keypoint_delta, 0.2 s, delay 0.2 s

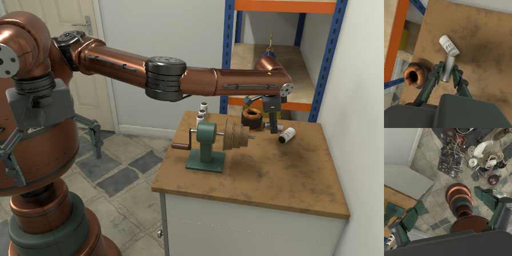R -270 392 466, 0 100 0, -83 0 -55, 138. L 305 582 943, 25 92 29, -8 32 -94, 28. Camera 1556, 0 53 85, 100 0 0

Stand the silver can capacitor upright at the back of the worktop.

R500500500 L508488453488486557494498499
